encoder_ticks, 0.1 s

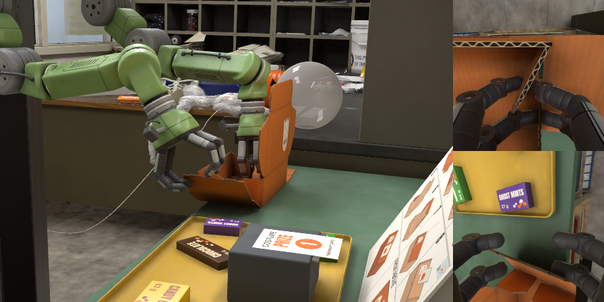R joints 4 -16 35 82 24 -81 -159, 560 -225 74, 53 -2 -85, -85 2 -53, 48, tips 19 -32 130, 18 32 130, -18 33 131, -18 -32 131. L joints -10 12 31 46 35 -97 -54, 582 86 18, 12 -11 -99, 6 99 -11, 0, tips 18 1 143, 18 -13 145, -18 7 133, -18 21 132. Torso joints 768. Base. Camera 935 -1198 369, -31 93 -22, 95 32 3
2090,1863,2445,2984,2322,1124,236,48,19,-32,130,18,32,130,-18,33,131,-18,-32,131,1934,2185,2395,2569,2441,950,1431,0,18,1,143,18,-13,145,-18,7,133,-18,21,132,768,0,0,2048

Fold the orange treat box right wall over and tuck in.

2089,1858,2477,2991,2391,1075,285,48,18,-32,130,18,32,130,-18,31,130,-18,-32,131,1931,2190,2380,2563,2427,974,1426,0,18,-14,134,18,1,142,-18,8,135,-18,14,130,767,0,0,2048
